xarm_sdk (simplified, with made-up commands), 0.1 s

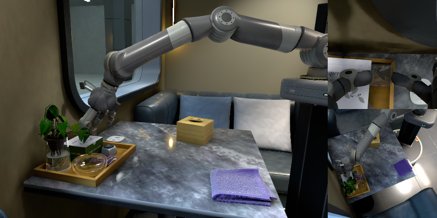R 812 -428 89, 29 -41 -86, -74 -67 7, 31, tips 0 -30 158, 30 103 173, 0 25 160, -30 103 172. Camera 1035 456 354, -52 -83 -21, -85 53 1
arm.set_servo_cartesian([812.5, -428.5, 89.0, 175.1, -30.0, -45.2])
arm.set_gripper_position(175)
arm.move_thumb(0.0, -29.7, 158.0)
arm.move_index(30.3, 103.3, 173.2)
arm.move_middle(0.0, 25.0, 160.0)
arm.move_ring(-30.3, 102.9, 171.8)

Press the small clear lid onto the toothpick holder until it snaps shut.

arm.set_servo_cartesian([812.5, -428.4, 89.4, 175.2, -30.1, -45.2])
arm.set_gripper_position(93)
arm.move_thumb(0.0, -27.7, 157.0)
arm.move_index(30.3, 112.3, 167.2)
arm.move_middle(0.0, 22.0, 159.0)
arm.move_ring(-30.3, 103.9, 171.8)
